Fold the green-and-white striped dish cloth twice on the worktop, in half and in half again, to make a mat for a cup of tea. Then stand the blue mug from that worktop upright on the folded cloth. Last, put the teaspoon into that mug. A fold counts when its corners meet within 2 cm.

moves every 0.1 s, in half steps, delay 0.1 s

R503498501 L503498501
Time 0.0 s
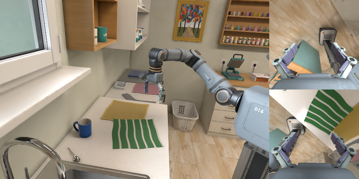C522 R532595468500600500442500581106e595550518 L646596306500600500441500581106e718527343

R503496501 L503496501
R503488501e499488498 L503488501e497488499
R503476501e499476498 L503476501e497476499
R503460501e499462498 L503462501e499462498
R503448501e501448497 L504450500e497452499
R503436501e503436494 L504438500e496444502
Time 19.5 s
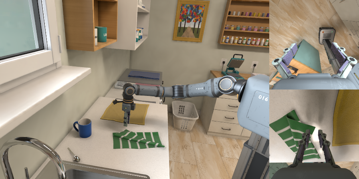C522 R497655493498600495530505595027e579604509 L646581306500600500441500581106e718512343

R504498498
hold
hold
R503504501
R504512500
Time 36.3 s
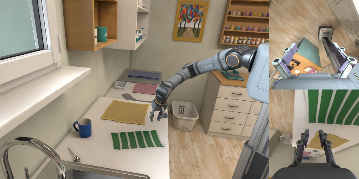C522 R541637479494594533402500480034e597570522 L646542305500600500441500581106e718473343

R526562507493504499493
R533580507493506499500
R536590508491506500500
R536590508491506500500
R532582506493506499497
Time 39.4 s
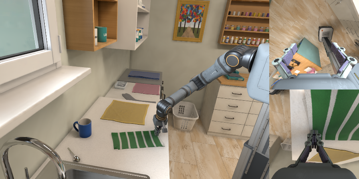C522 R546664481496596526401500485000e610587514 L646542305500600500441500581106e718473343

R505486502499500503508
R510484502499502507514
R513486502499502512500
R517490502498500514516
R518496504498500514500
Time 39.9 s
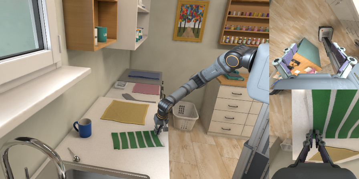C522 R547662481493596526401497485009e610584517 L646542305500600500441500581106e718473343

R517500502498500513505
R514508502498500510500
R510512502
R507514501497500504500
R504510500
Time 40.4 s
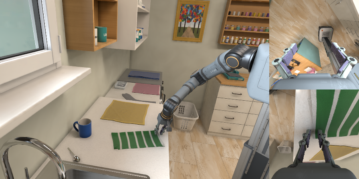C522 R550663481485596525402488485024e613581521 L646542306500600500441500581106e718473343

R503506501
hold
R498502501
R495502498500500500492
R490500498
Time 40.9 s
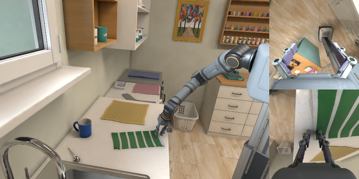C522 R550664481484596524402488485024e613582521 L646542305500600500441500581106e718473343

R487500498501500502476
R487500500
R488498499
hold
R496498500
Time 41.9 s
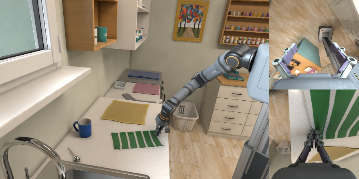C522 R547664481484596524402487485001e613584519 L646542305500600500441500581106e718473343

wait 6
R503498501
R503496501
R502492504
R501486506
R502480508
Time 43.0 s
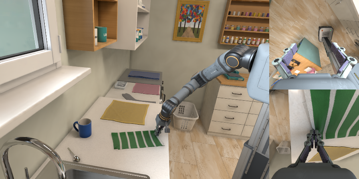C522 R547664481484596524402487485001e613584519 L646542305500600500441500581106e718473343

R503478514
R503482519
R503488523
R505494522
R503502519
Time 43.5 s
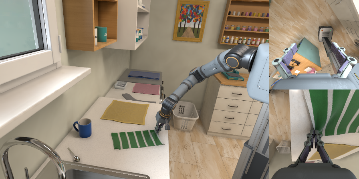C522 R547661483484596524402487485001e609577524 L646542305500600500441500581106e718473343

R505508513
R504512507
R505510504
hold
hold
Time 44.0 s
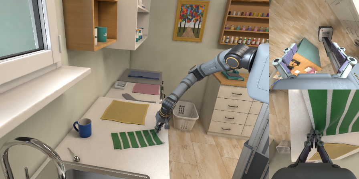C522 R547662486484596524402487485001e609575525 L646542306500600500441500581106e718473343

hold
R501498502
hold
hold
hold
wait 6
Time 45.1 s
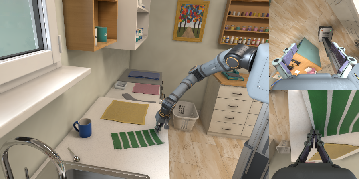C522 R547663486484596524402487485001e609575525 L646542305500600500441500581106e718473343

hold
hold
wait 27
R503498501500500500521
hold
hold
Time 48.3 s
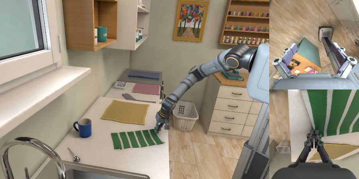C522 R547663486484596524402487485001e609575525 L646542305500600500441500581106e718473343

hold
hold
hold
R503494501
R503486501
R496474497499500498510
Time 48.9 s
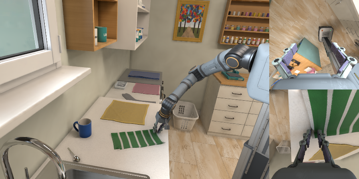C522 R547663486484596524402487485022e609575525 L646542305500600500441500581106e718473343

R488464495496498497500
R468462487494498497521
R447470476490496494500
R424482467485494490522
R411492459482494487500
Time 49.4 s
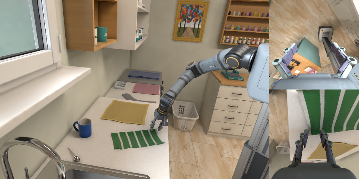C522 R543657484485597522402489485043e604570526 L646542306500600500441500581106e718473343

R404498455480492488518
R402500452480492488500
R403502454481492490517
R407502456483492489500
R421500460484494490508
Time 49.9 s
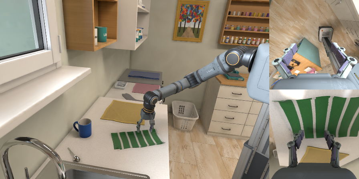C522 R524657476494599509402496481072e598584510 L646542306500600500441500581106e718473343

R440500468487494493500
R462498479
R482498491497498499500
R495498498
hold
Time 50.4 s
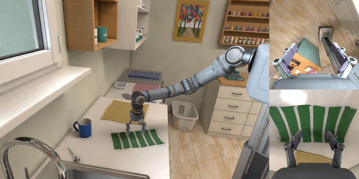C522 R512657470500600500403500478080e589588495 L646542305500600500441500581106e718473343

hold
L503500501
hold
R503506501
R503516501
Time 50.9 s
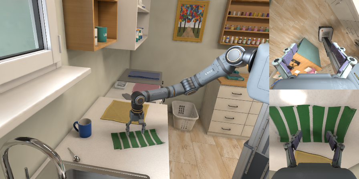C522 R512657470500600500403500478080e589588495 L646542306500600500441500581106e718473343

R504532500
R504542500
R504544500
R504538500498502501500
R503524501
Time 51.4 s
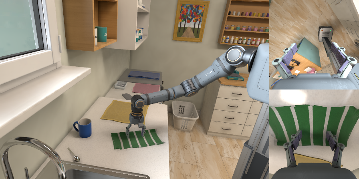C522 R512663470500600500403500478080e589589492 L646542306500600500441500581106e718473343

R504512503500506500500
R509504504500510500500
R513502507500516500500
R515502508500522500500
R518500509500524500500
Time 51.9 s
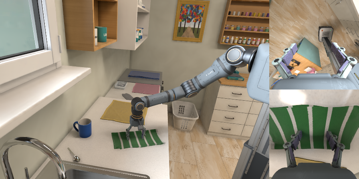C522 R513666470500600500402500482080e589590491 L646542305500600500441500581106e718473343

R519500510500526500500
R519500510500526500500
R520500512500528500500
R519500510500528500500
R519500510500526500500
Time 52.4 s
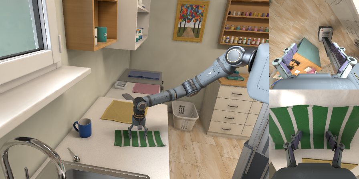C522 R515666472499600500400499499080e592590495 L646542306500600500441500581106e718473343

R518500509500524500500
R515500508500518500500
R510500506500514500500
R506500503
hold
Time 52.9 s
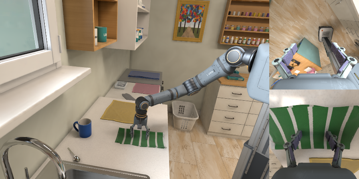C522 R518667473499600500401499514080e594590498 L646542306500600500441500581106e718473343

hold
hold
R504490503
R503474501500500500495
R498446501
R490420503499500498487
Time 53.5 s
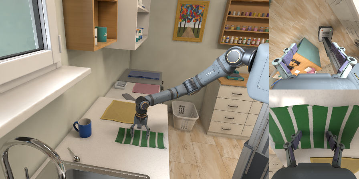C522 R518666474499600500401499516080e594589499 L646542306500600500441500581106e718473343

R476398506
R462388509500500496481
R448380509500500496500
R441380508499500494483
R438378510
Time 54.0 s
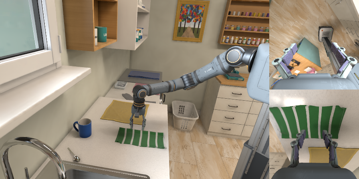C522 R513647475501600500401501516056e589582503 L646542306500600500441500581106e718473343

R438378510500500496483
R438378512500500496500
R440378511500500496492
R439378509500500496500
R439378509500500496500
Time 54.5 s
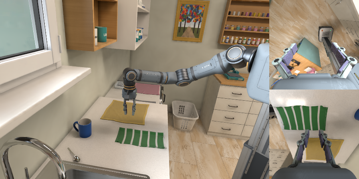C522 R500623477505600499401505516031e577574496 L646542306500600500441500581106e718473343

R439382509500498496500
R443390507500498496500
R455410505
R471434504
R486460503
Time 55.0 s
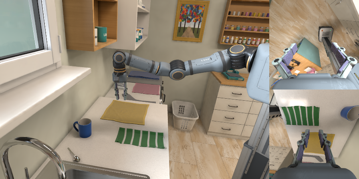C522 R487601479508600498402509516031e563558481 L646542306500600500441501581106e718473343

hold
hold
hold
hold
hold
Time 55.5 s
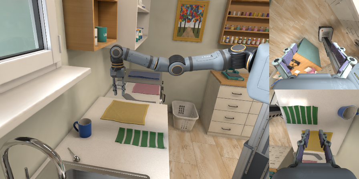C522 R485596479508600499402508515031e561552478 L646542306500600500441500581106e718473343

hold
hold
R508498498
hold
hold
hold
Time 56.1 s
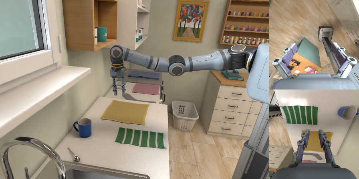C522 R485596479508600499402508515031e561553479 L646542306500600500441500581106e718473343

hold
R504498500 L504502500
R504506500e497502495 L504508500e496508500
R504516500e497514495 L504518500e496518500
R504530500e497528495 L504530500e494532501
R504542500500500500500e498542496 L503544501e494544501
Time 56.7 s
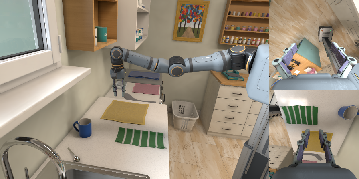C522 R485598479508600499402508516031e561554478 L646544306500600500441500581106e718474342

R504554500e498552496 L503556501e495552498
R504566500e500558496 L503568501e496558493
R504562500e500556496 L504564500e497558495
R504562500e500556496 L504562500e497558495
R504556500e498554496 L504556500e495556498
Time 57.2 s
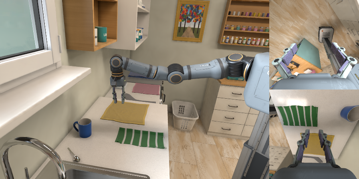C522 R485610479508600499402509516031e561564478 L646556306500600500441500581106e719484342

R504552500e498554496 L504554500e494554501
R504552500e498554496 L504554500e494554501
R504554500e498554496 L504556500e496556500
R504554500e498554496 L504554500e496556500
R504554500e499556498 L504556500e496556500
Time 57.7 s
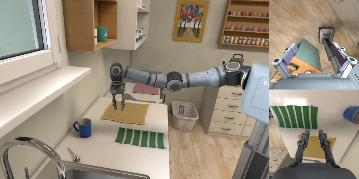C522 R485621479508600499402508516031e561576478 L646567306500600500441500581106e719496342

R504554500e499556498 L504556500e496556500
R504556500e499556498 L504558500e495556498
R504554500e498554496 L503556501e493554499
R504554500e498554496 L503554501e493554499
R504552500e498554496 L503554501e494554501
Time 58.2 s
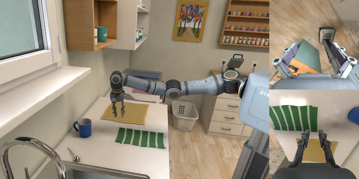C522 R485633479508600499402508516031e561587478 L646579306500600500441500581106e719507342

R504552500e498554496 L504554500e494554501
R504552500e498554496 L504556500e496556500
R504552500e498554496 L504554500e496556500
R504554500e498554496 L504556498e496556500
R504554500e498554496 L502554499e494554501
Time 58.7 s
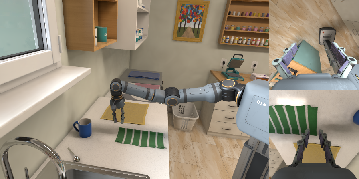C522 R485644479508600499402508516031e561598478 L646590306500600500441500581106e719519342

R504552500e498554496 L503554501e494554501
R504546500e498552496 L503548501e493552504
R504536500e498544496 L504538500e494546505
R504524500e498530496 L504524500e494532505
hold
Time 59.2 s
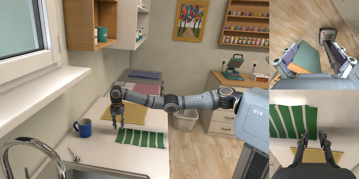C522 R486654479508600499402509516031e561609478 L646600306500600500441500581106e718529342

hold
L503502501
hold
hold
R503498501
hold
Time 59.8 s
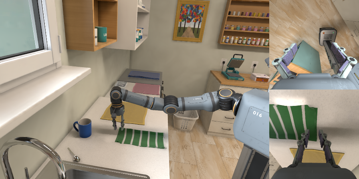C522 R486655479508600499402508516031e561612478 L646601306500600500441500581106e718531343

R504504500
R504516498500498500500
R504532495
R504546495500496500500
R504548495500496500500
